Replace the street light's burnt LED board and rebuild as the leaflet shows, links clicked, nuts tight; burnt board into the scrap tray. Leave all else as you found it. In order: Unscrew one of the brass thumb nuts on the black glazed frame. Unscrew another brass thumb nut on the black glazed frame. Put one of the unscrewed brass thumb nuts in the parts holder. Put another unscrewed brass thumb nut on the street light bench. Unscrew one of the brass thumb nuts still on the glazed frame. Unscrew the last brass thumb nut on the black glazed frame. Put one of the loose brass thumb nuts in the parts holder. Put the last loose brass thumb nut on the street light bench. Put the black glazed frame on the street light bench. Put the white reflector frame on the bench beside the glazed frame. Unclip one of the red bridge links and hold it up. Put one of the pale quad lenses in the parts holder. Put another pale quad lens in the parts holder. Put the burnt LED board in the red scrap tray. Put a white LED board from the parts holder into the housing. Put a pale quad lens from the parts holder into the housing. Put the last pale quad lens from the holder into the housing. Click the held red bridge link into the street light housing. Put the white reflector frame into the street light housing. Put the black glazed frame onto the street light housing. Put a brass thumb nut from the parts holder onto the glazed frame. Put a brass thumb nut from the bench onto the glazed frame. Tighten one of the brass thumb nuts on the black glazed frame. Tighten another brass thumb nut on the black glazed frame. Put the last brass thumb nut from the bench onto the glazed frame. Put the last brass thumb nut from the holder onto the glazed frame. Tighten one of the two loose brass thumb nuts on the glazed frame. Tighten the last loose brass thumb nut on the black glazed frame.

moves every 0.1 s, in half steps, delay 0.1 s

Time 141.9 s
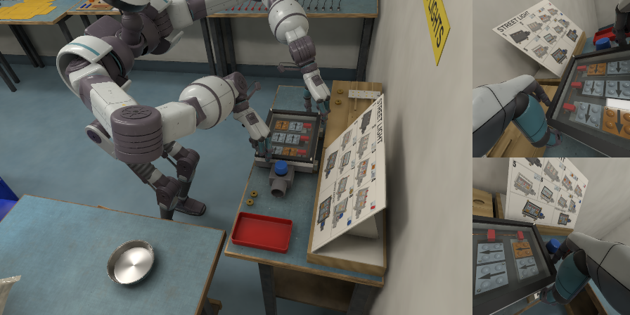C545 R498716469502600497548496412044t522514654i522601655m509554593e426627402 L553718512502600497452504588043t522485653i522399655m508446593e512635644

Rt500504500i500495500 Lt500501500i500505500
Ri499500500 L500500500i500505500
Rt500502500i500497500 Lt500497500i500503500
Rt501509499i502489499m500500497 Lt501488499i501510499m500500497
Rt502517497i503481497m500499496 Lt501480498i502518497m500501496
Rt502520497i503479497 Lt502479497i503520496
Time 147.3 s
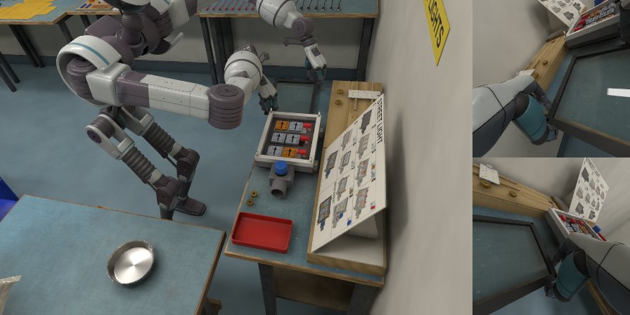C545 R510735550501600497548497412025t516528652i522591654m509556579e473662467 L567737595502600497451503587024t516473652i522413654m509444579e476644691

L492504492
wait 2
Rt503508499i501490498 Lt503491499i501508499
Rt500499500i500499500 Lt499500500i500501500
Ri500501500 Lt500501500i500499500
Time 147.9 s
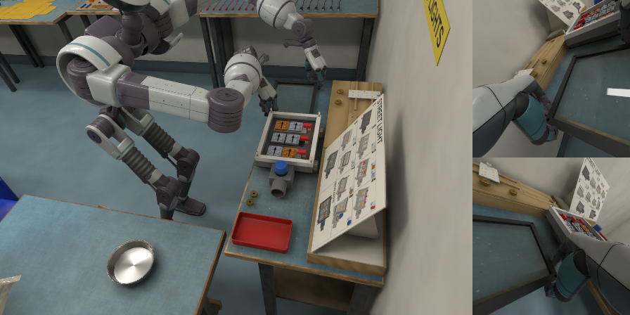C545 R510736550501600497548497412025t516528652i522591654m509556579e472665467 L567738594503600497451504587024t516473652i522413654m509444579e477644691

hold
Rt501500500i500499500 Lt502499500i500499500
Rt502500500i500499500
Rt502496500i500502500m500500501 Lt504502500i500495500m500500501
Rt505489501i500507500m500499506 Lt507506500i499490500m500501506
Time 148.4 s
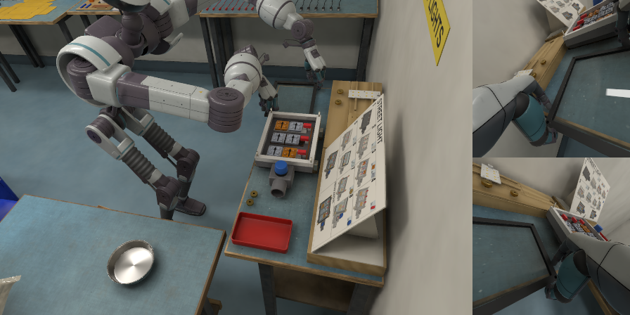C545 R510735550501600497548497412030t515525652i521596655m509556579e472665467 L566738594502600497451504587030t513478652i522411654m509444579e477644691

Rt507485501i500510500m500498509 Lt510510501i499484500m500502509
Rt507486501i501510500m500498509 Lt511510501i500485500m500502509
Rt503495500i501503499m500500507 Lt509507500i500494500m499500507
Rt500501500i500498500m500500505 Lt506504500i500501500m499499505
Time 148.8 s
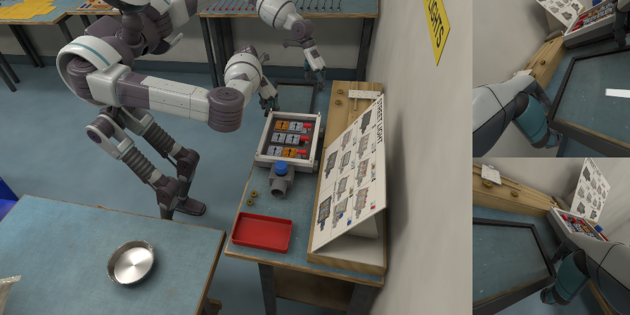C545 R510735550502600497548497412045t520514653i521604655m509554586e472665467 L566738593502600497452504587044t519486653i521398654m509446586e477644691

R500490500 L500488500t503501500
R500468500m500500502 L500468500t501499500m500500502
R500442500e508452498 L500442500t500497500
R500422500e510426498 L500420500t497496500
